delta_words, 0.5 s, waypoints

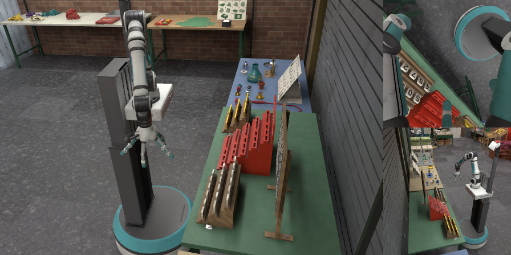R -229 845 1135, 0 100 0, 18 0 98, 153, tips 0 -84 147, 113 -37 129, 50 68 147, -50 68 147, -113 -37 129. Base. Camera 1144, -2 54 84, 100 5 0

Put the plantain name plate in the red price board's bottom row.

R right 54 down 6 away 105 tipaway 1 cw 10 tipright 1 close 34t500514500i500500500m488483500r512483500l500500500 B500500500
